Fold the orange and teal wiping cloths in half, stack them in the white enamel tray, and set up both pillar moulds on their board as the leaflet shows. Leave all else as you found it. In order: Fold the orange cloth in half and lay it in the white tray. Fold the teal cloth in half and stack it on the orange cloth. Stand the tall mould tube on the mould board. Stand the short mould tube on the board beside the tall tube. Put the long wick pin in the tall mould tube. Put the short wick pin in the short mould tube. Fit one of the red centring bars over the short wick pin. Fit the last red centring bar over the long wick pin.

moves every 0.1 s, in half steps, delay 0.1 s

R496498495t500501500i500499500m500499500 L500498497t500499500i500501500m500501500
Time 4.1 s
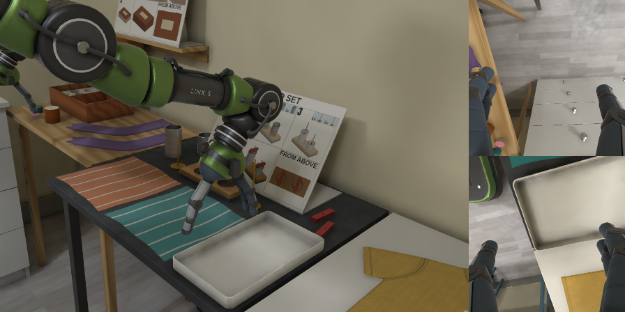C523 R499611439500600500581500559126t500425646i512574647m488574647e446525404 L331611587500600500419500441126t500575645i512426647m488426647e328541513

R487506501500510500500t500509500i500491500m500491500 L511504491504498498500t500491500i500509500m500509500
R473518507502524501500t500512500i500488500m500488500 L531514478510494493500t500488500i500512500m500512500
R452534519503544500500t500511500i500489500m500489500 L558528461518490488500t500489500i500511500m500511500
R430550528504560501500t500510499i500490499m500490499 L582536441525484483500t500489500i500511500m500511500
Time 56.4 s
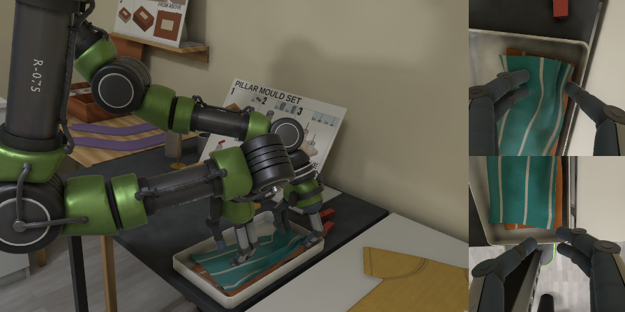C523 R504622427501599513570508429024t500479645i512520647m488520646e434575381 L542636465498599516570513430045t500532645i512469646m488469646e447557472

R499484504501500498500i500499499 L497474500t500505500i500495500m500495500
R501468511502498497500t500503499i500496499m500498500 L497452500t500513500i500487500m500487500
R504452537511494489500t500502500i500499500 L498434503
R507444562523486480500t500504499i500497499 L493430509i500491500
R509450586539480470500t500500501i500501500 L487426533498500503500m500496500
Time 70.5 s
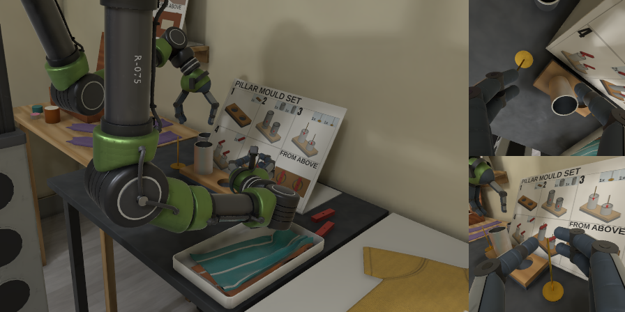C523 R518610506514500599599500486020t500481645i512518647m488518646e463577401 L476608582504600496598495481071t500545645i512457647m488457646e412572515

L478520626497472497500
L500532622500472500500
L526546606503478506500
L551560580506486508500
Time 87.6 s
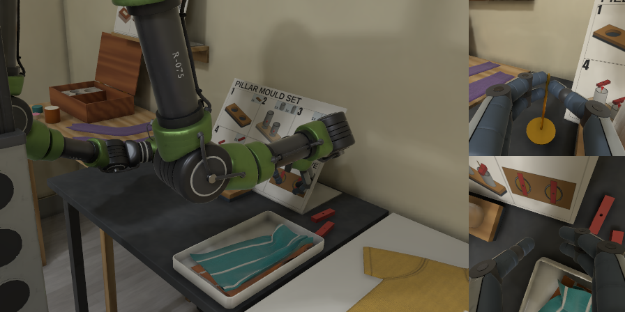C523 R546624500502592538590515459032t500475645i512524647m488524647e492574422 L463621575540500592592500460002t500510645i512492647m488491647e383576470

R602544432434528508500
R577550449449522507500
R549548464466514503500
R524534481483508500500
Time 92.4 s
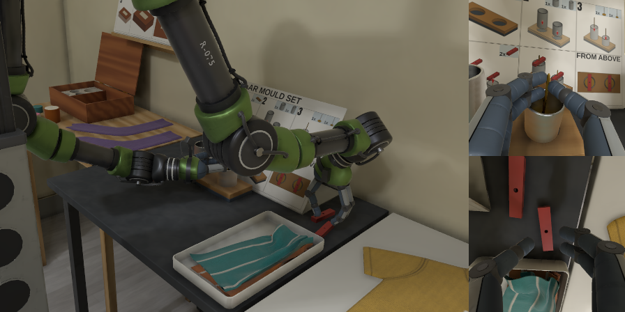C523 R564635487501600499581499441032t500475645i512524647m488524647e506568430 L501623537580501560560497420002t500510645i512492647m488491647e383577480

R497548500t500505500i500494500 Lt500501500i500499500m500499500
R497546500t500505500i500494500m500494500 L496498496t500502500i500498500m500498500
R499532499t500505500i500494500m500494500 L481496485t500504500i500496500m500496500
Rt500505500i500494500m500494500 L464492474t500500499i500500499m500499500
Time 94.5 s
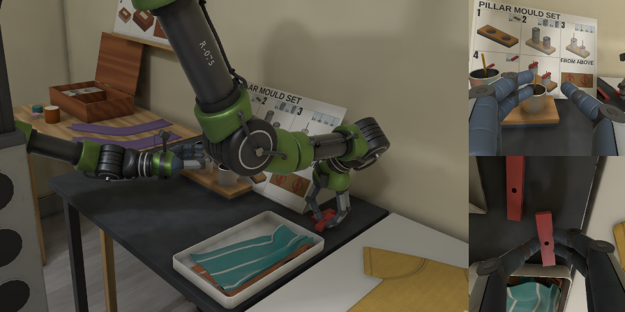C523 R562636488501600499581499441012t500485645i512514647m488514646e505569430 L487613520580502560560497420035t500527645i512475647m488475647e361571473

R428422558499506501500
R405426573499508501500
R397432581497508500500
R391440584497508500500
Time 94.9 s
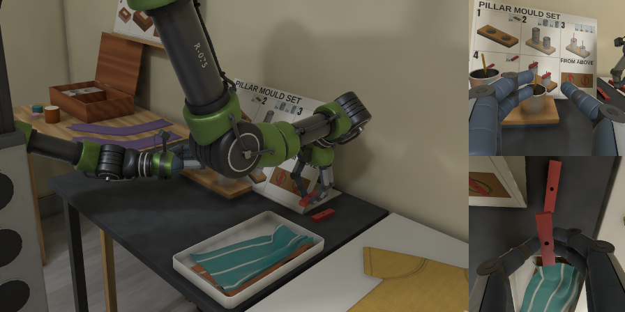C523 R549624499501600498578498438012t500485645i512514647m488514646e498571431 L487613520580501560560497420035t500527645i512475647m488475647e361571473

R391444587500510500500
R389446587500510500500
R387450586500510500500
R386452587499510501500
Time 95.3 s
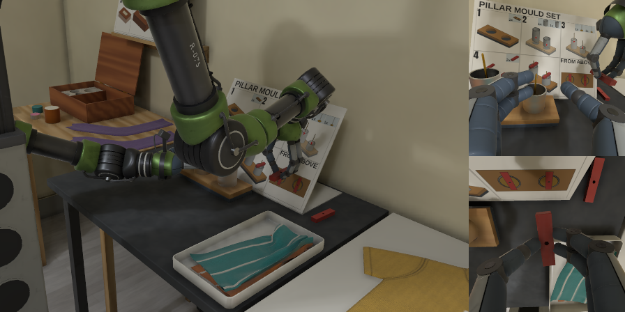C523 R532615513502600497575497434012t500485645i512514647m488514646e492571435 L487613520580501560560497420035t500527645i512475647m488475647e361571473

R387456586499510501500
R387466586500510500500
R394480581500510500500
R415502565
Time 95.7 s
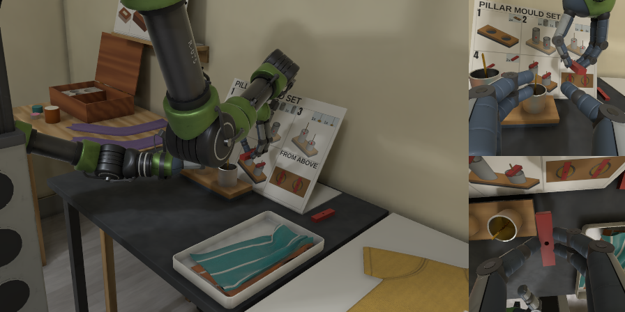C523 R514610528502600496571496430012t500485645i512514647m488514646e488570441 L487613520580501560560497420035t500527645i512475647m488475647e361571473

R441520544501506501500
R468522522
hold
hold
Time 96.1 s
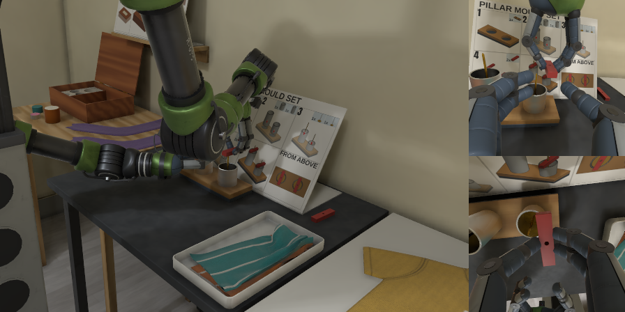C523 R506612533501600496569497428012t500485645i512514647m488514646e486569443 L487613520580501560560497420035t500527645i512475647m488475647e361571473

hold
R500500497
hold
R497500500
R496498504
R493498507
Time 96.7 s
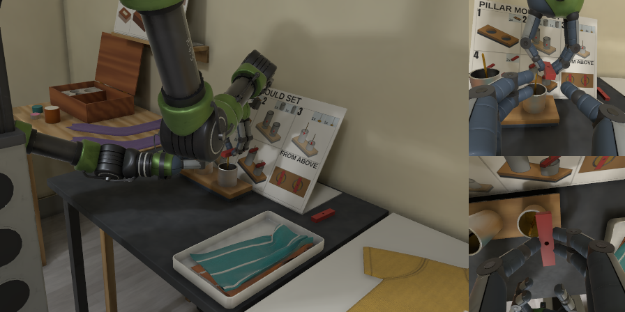C523 R506613533501600497569497428012t500485645i512514647m488514646e486569443 L487613520580501560560497420035t500527645i512475647m488475647e361571473

R493498510
R490500510
R490500510
R490500510
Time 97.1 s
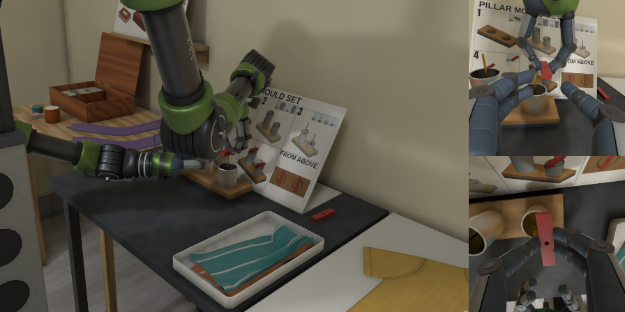C523 R505613535501600497569497428012t500485645i512514647m488514646e485569445 L487613520580501560560497420035t500527645i512475647m488475647e361571473

R490500510
R492502509501500499500
R493506507
R496510504
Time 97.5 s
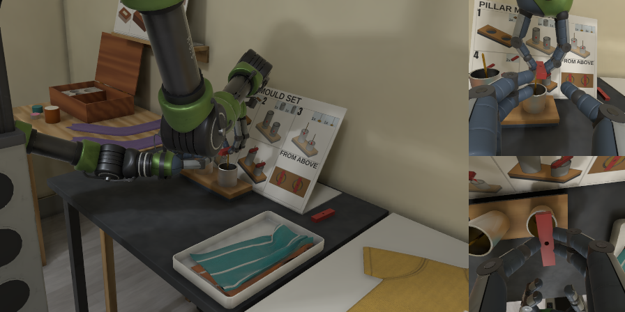C523 R503613537501600497569497428012t500485645i512514647m488514646e485568446 L487613520580501560560497420035t500527645i512475647m488475647e361571473

R497512503
R497512503
R497512503
R500498497t500517493m500485494
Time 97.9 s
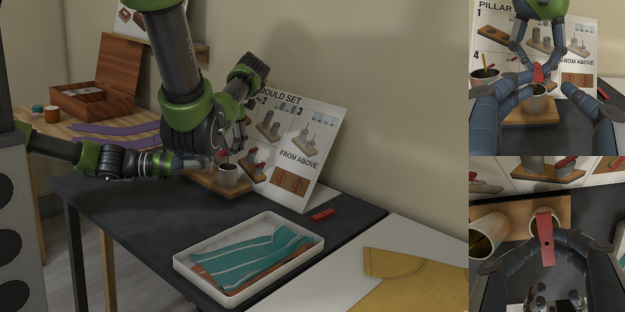C523 R503615538501600497569497428012t500485645i512514647m488514647e485568446 L487613520580501560560497420035t500527645i512475647m488475647e361571473

R500494497
hold
hold
hold
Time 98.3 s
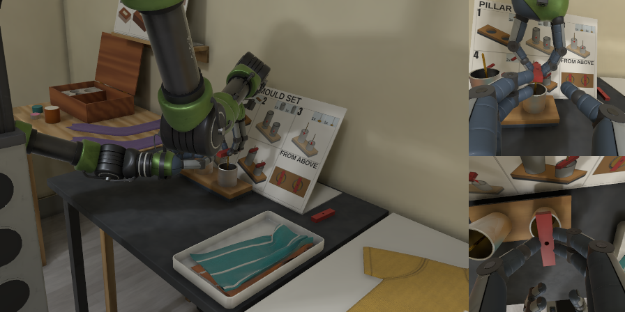C523 R503615538501600497569497428012t500485645i512514647m488514647e485568446 L487613520580501560560497420035t500527645i512475647m488475647e361571473

hold
R497498500
R496498501499500499500
hold
R497500500497498500500
R499502499
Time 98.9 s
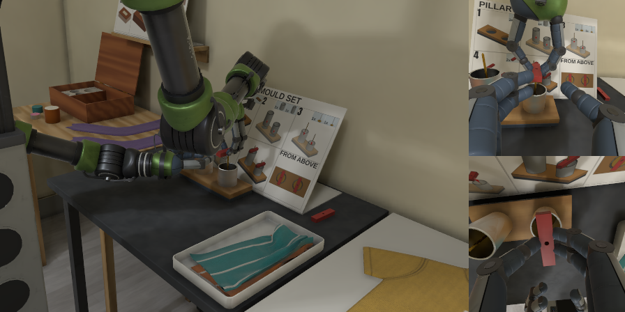C523 R502615539502600496569496428012t500485645i512514647m488514647e485568447 L487613520580501560560497420035t500527645i512475647m488475647e361571473

R499506499
R499510499500500500500
R499512499
R500514497
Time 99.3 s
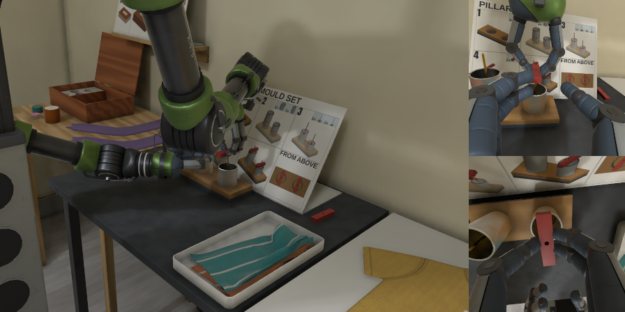C523 R502616539502600496569496428012t500485645i512514647m488514647e485568447 L487613520580501560560497420035t500527645i512475647m488475647e361571473

R500514497
R500514497
R500514497
R499514499
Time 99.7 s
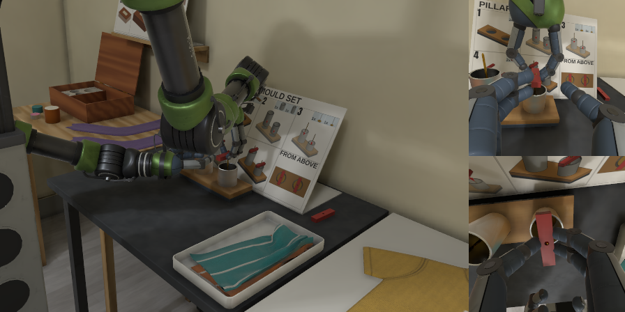C523 R502618539502600496569496428012t500485645i512514647m488514647e485568447 L487613520580501560560497420035t500527645i512475647m488475647e361571473

R499514499
R499514499
R500514497
R500514497
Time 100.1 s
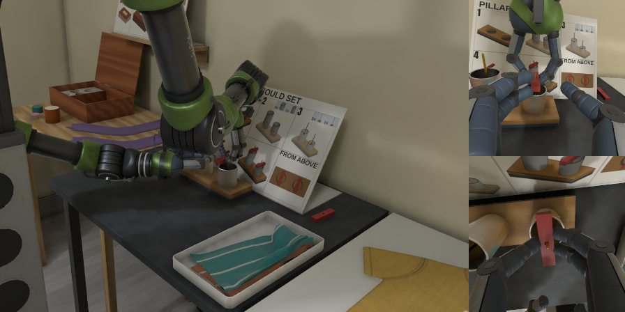C523 R502621539502600496569496428012t500485645i512514647m488514647e485568447 L487613520580501560560497420035t500527645i512475647m488475647e361571473

R500514497
R499514499
R499514499
hold
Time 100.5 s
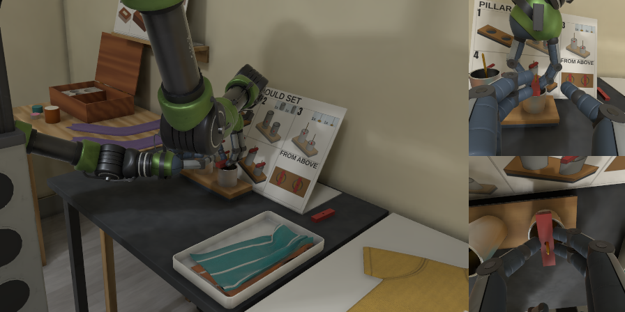C523 R502624539502600496569496428012t500485645i512514647m488514647e485568447 L487613520580501560560497420035t500527645i512475647m488475647e361571473

hold
hold
hold
Rt500508497i500492497m500492497
R500500497t500501500i500499500m500499500
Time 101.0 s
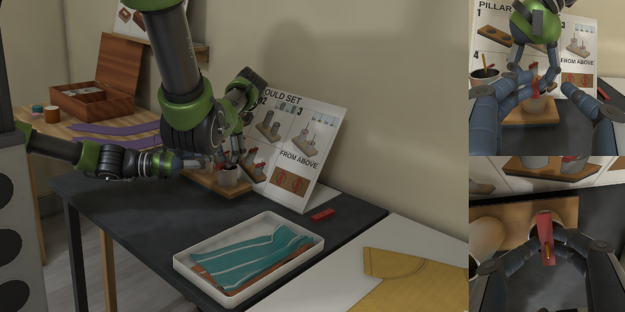C523 R502624539502600496569496428012t500485645i512514647m488514647e485568447 L487613520580501560560497420035t500527645i512475647m488475647e361571473

Rt500499500i500502500m500502500
Rt500498500i500503500m500503500
Rt500497500i500504500m500504500
Rt500494500i500507500m500506500
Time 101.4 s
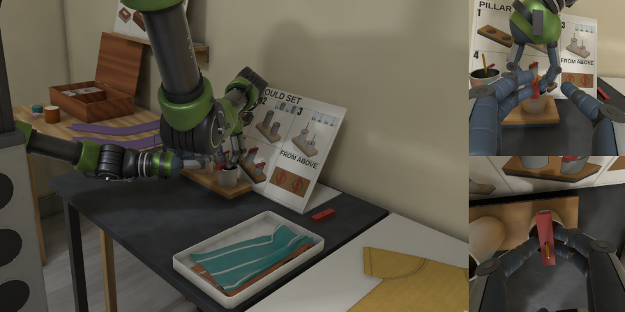C523 R502625539502600496569496428018t500482645i512517647m488517647e485568447 L487613520580501560560497420035t500527645i512475647m488475647e361571473

Ri500505500
Rt500497500m500503500
hold
Rt500498501
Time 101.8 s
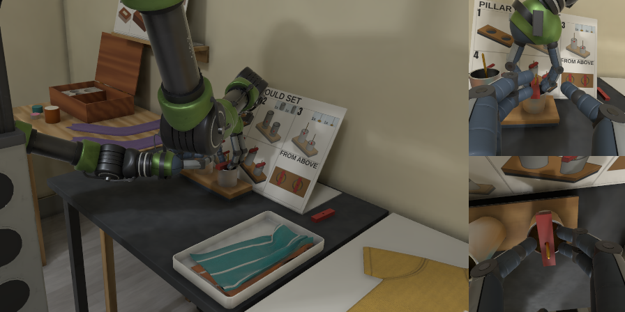C523 R502625539502600496569496428027t500478645i512521647m488522647e485568447 L487613520580501560560497420035t500527645i512475647m488475647e361571473

hold
Ri500501500
R499486499t500498501
R499466499t500497501
R499444499t500490500i500507500m500507500
R500432497t500493500
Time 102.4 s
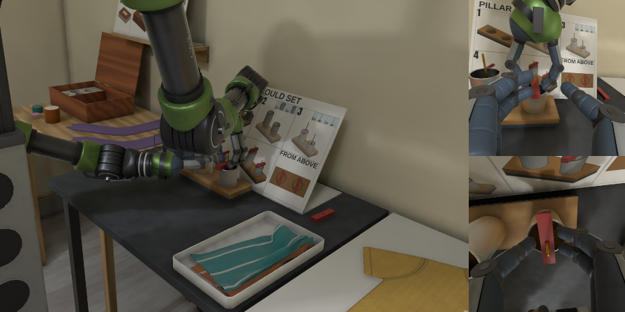C523 R502622539502600496569496428029t500476646i512522647m488522647e485568447 L487613520580501560560497420035t500527645i512475647m488475647e361571473

R513432490i500506500m500506500
R531438477t500490500i500512500m500512500
R560452458501500501500t500483500i500519500m500518500
R587472439501502501500t500476500i500525500m500525500
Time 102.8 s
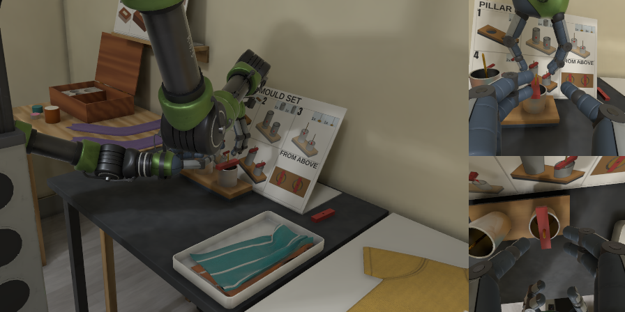C523 R505611537502600496569496428051t500465646i512533647m488533647e486568446 L486613520580501560560497420035t500527645i512475647m488475647e361571473

R606494427t500476499i500524499m500524499
R614510421501502501500t500484499i500516499
R617520419
R617524419501502501500
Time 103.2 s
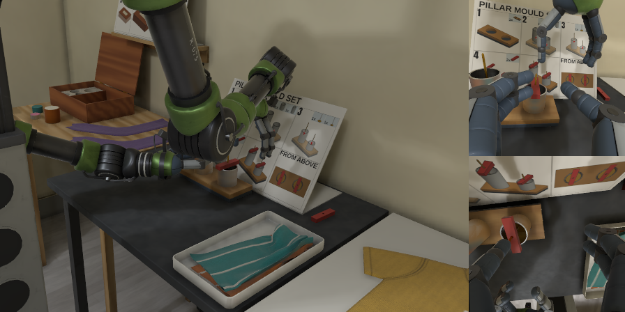C523 R522610526501600497569498428102t500440646i512559647m488558647e491569440 L487613520580501560560497420035t500527645i512475647m488475647e361571473

R616526420501502501500
R614528419
R616528420501502501500
R616530420
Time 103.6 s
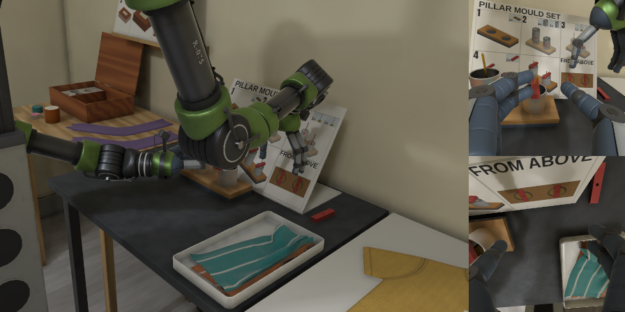C523 R541615513499600498568499427104t500439645i512560646m488560646e498569436 L487613520580501560560497420035t500527645i512475647m488475647e361571473

R616534423503502500500
R615540424501504499500
R609550436501506499500
R599562451500508497500
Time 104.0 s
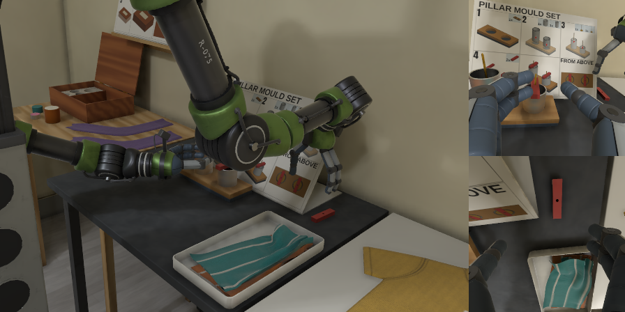C523 R560621501499600499567500426104t500439645i512560646m488560646e506567434 L487613520580502560560497420035t500527645i512475647m488475647e361571473

R577568472500508497500
R551566488
R525550500501504496500
hold
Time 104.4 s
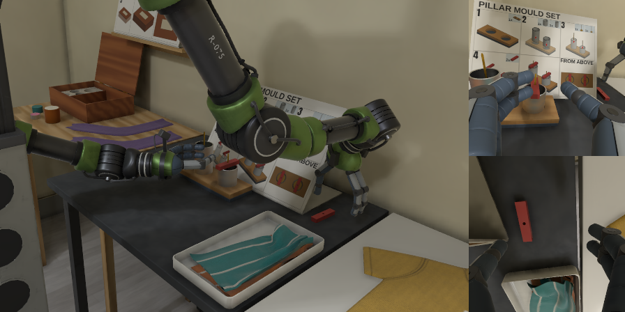C523 R572632496499600499564500423104t500439645i512560646m488560646e513563435 L487613520580502560560497420035t500527645i512475647m488475647e361571473

R500510500500502497500
hold
hold
hold
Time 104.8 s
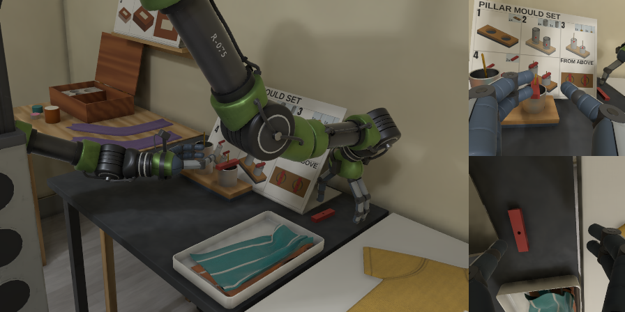C523 R573634496501600499563499423104t500439645i512560646m488560646e513563435 L487613520580501560560497420035t500527645i512475647m488475647e361571473

R496512504t500501500
R495526509
R493536507
R494538506499498499500
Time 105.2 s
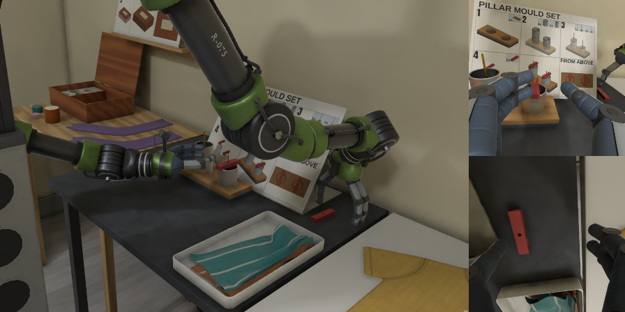C523 R572637497500600499563499423104t500439645i512560646m488560646e514562436 L487613520580501560560497420035t500527645i512475647m488475647e361571473

R496536501
R497532500
R499524499
R499512499
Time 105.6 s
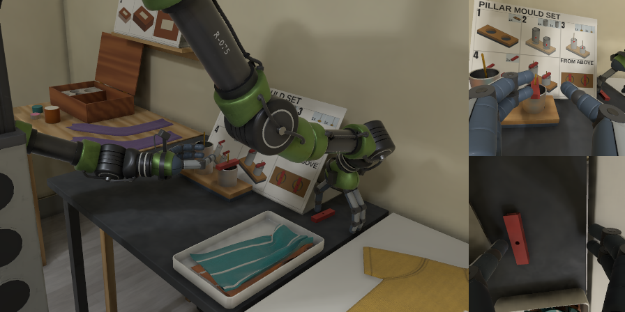C523 R572643498501600499564498423103t500440645i512560646m488560646e515561438 L487613520580501560560497420035t500527645i512475647m488475647e361571473

hold
Ri500499500m500499500
Rt500504501i500496501m500496501
R497498500t500502500i500497500m500497500
Rt500505501i500496501m500496501
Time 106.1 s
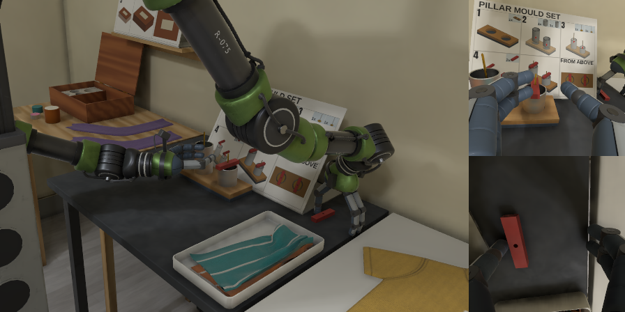C523 R572644498501600499564498423099t500442646i512558647m488557647e515561438 L487613520580501560560497420035t500527645i512475647m488475647e361571473

Rt500502500i500498500m500497500
Rt500503500i500498500m500497500
Rt500509500i500493500m500493500
Rt500516500i500488500m500488500
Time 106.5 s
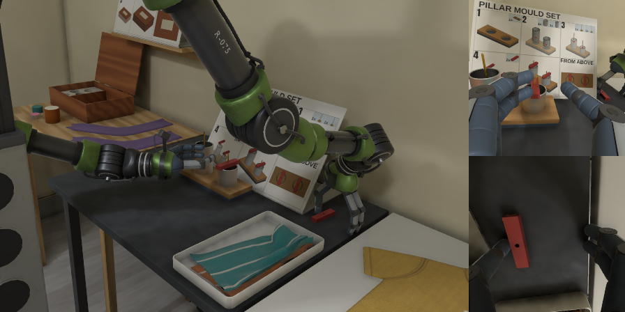C523 R572644498501600499564498423091t500446646i512554647m488553647e515561438 L487613520580501560560497420035t500527645i512475647m488475647e361571473

Rt500513500
Rt500497500i500501500m500502500
R497500500t500491499
Rt500489499
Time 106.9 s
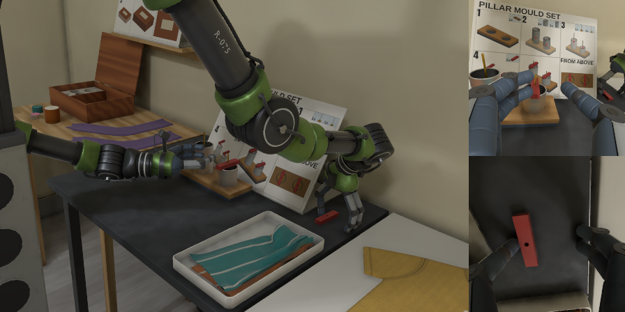C523 R572644498501600499564499423081t500451646i512549647m488549647e515561438 L487613520580501560560497420035t500527645i512475647m488475647e361571473

Rt500492499
Rt500498500
Rt500504501i500498500m500498500
Rt500507501i500497500m500497500
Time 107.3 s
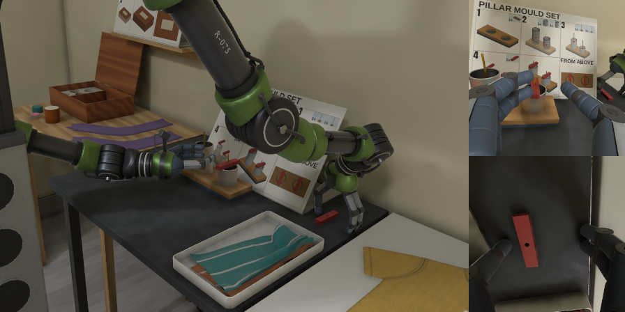C523 R572644498501600499564498423088t500446645i512550647m488551647e515561438 L487613520580501560560497420035t500527645i512475647m488475647e361571473

Rt500503500i500498500m500498500
Rt500504500i500497500m500497500
Rt500511500i500492500m500492500
Rt500517499i500487499m500486499
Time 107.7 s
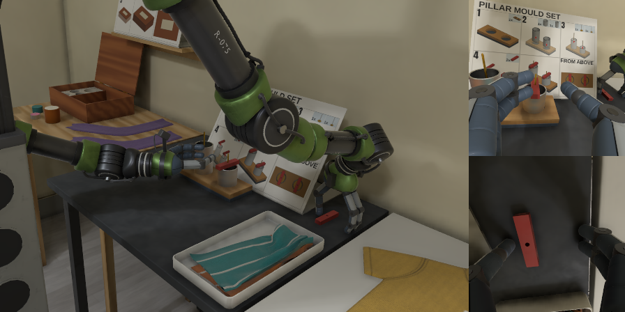C523 R572644498501600499564499423078t500451646i512546647m488547647e515561438 L487613520580501560560497420035t500527645i512475647m488475647e361571473

Rt500519498i500485499m500485499
Rt500496500i500504500m500504500
Rt500488500
R497498500t500485500
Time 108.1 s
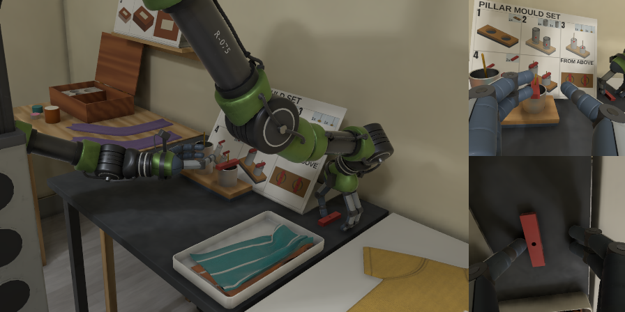C523 R572644498501600499564498423066t500458645i512542647m488542647e515561438 L487613520580501560560497420035t500527645i512475647m488475647e361571473

Rt500490500
Rt500498500
Rt500502501
Ri500499500m500499500
Rt500508500i500494500m500494500
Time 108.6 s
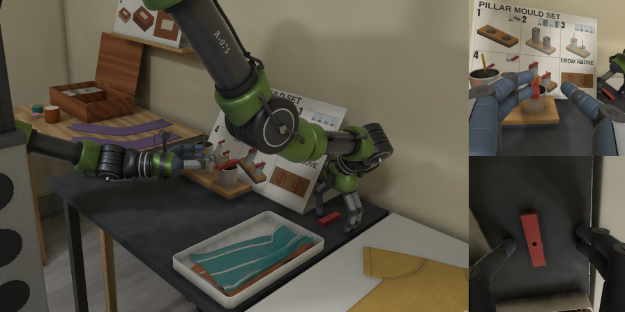C523 R572644498501600499564498423077t500452646i512545647m488546647e515561438 L487613520580501560560497420035t500527645i512475647m488475647e361571473

Rt500515499i500488499m500488499
Rt500520497i500485498m500485498
Rt500513498i500490499m500490499
R499498501t500494501i500505501m500505501
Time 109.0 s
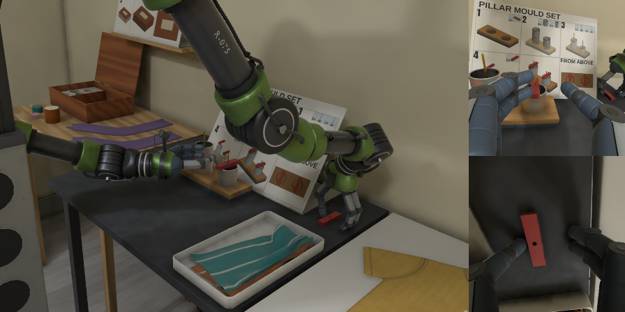C523 R572644498501600499564498423045t500469644i512532645m488532645e515561438 L487613520580501560560497420035t500527645i512475647m488475647e361571473

hold
hold
Rt500495500
Rt500496500
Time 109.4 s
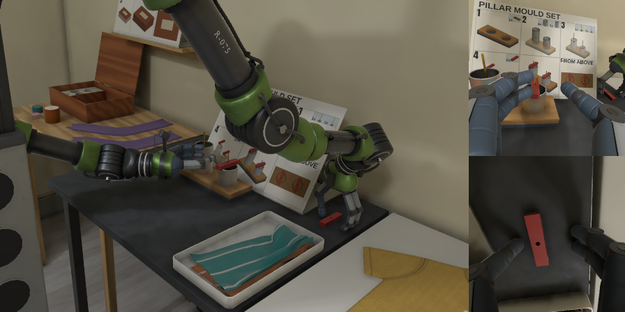C523 R572644498501600499564498423063t500460646i512539647m488540647e515561438 L487613520580501560560497420035t500527645i512475647m488475647e361571473

Rt500503500i500498500m500498500
Rt500507499i500495499m500495499
Rt500512499i500492499m500492499
Rt500499500i500499500m500499500
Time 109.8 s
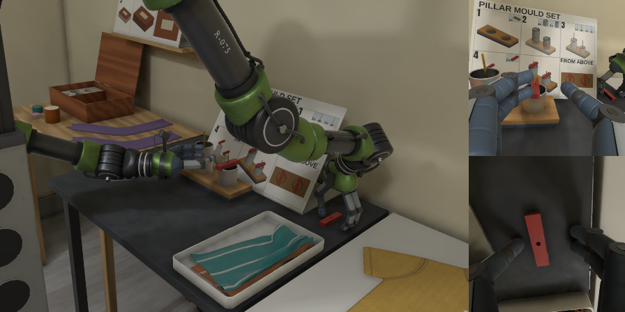C523 R572644498501600499564498423053t500465645i512535646m488536646e515561438 L487613520580501560560497420035t500527645i512475647m488475647e361571473

R497498500t500501500i500499500m500499500
Rt500497501
Rt500502500i500499500m500499500
Rt500507500i500495500m500495500
R497500500t500512498i500491499m500491499
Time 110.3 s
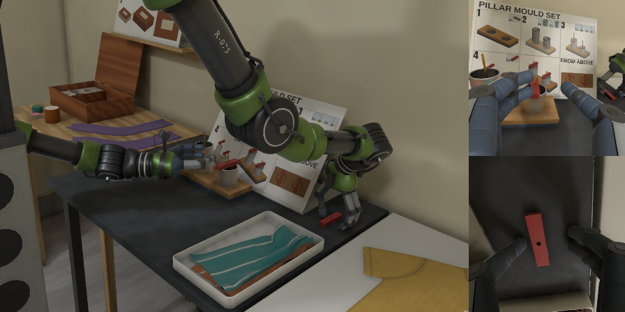C523 R572644499501600499564498423052t500465645i512534646m488535646e515561438 L487613520580501560560497420035t500527645i512475647m488475647e361571473

Rt500514497i500489498m500490498
Rm500492499
Rt500494502i500502501m500502501
Rt500494503i500502502m500501502
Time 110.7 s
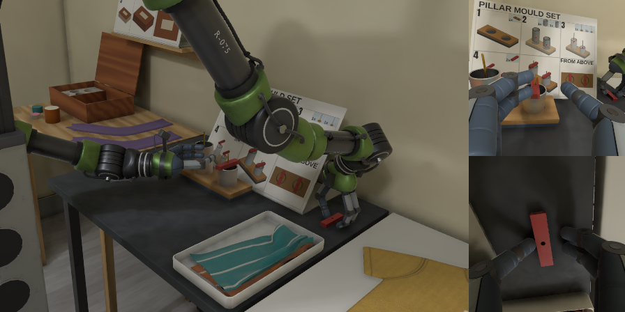C523 R571644499501600499564498423028t500479643i512524645m488525645e515561438 L487613520580501560560497420035t500527645i512475647m488475647e361571473

R497498500
Rt500500501
Rt500506499i500495499m500495499
Rt500511497i500491498m500491498
